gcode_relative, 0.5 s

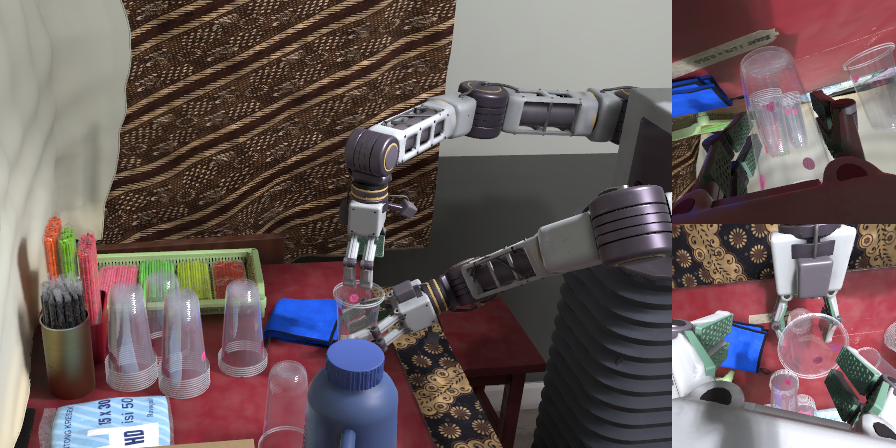R 687 34 204, 0 -1 -100, 38 93 -1, 112. L 703 69 94, 91 -1 -42, 0 100 0, 70. Camera 993 1323 930, -17 -89 -43, -98 17 4

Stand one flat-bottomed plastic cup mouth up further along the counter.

T1 G91 G1 X-1.3 Y-1.1 Z1.9
T2 G91 G1 X-0.1 Y-1.4 Z0.2 A0.0 B0.0 C0.0 S69.1
